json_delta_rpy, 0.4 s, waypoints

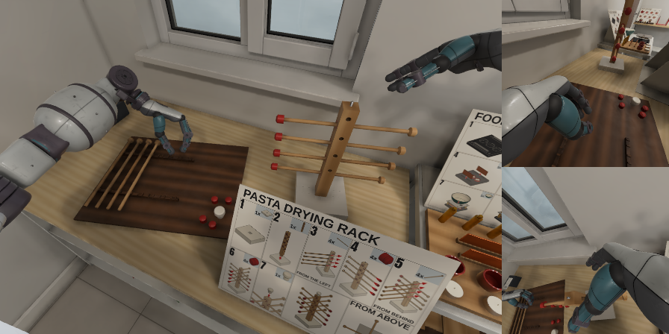R 736 -140 425, -17 78 -60, 92 -9 -38, 119, tips 21 -14 152, 30 130 153, 6 130 154. L 692 433 120, -45 -29 -85, -65 75 9, 17, tips 21 -39 154, 33 -77 154, 9 -77 154. Base. Head 17 48. Camera 189 23 686, 64 19 -74, 29 -96 0

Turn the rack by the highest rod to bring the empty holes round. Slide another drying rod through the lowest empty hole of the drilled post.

{"right": {"position": {"x": -4.6, "y": 15.7, "z": 0.4}, "rotation": {"roll": -10.3, "pitch": -2.5, "yaw": 27.7}, "thumb": {"thumb_x": -0.1, "thumb_y": 0.1, "thumb_z": 0.3}, "index": {"index_x": -0.2, "index_y": 0.1, "index_z": 0.2}, "middle": {"middle_x": -0.4, "middle_y": -0.8, "middle_z": 0.5}}, "left": {"position": {"x": -1.2, "y": 74.6, "z": -11.2}, "rotation": {"roll": 13.8, "pitch": -13.1, "yaw": -22.4}, "index": {"index_x": 0.4, "index_y": -0.2, "index_z": 0.1}, "middle": {"middle_x": 0.2, "middle_y": 1.5, "middle_z": 0.0}}, "base": {"forward": -0.2, "left": 0.0, "turn_left": 0.0}, "head": {"pan": -0.3, "tilt": 0.0}}
